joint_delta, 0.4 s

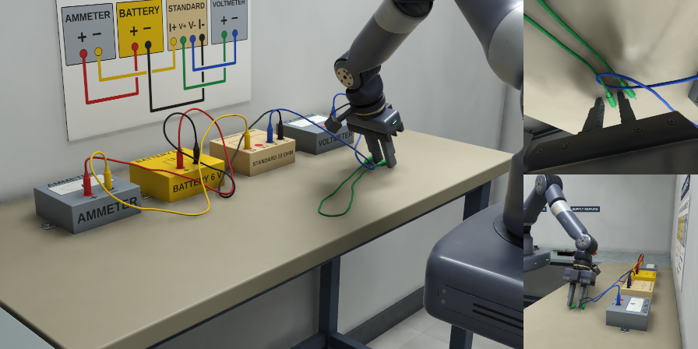R joints 28 67 62 -33 47 93, 542 -361 15, -7 -41 -91, 99 -16 0, 26. Torso joints 528. Camera -202 862 472, 63 -71 -33, -75 -66 1

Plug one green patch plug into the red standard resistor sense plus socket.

R500501500499499501474
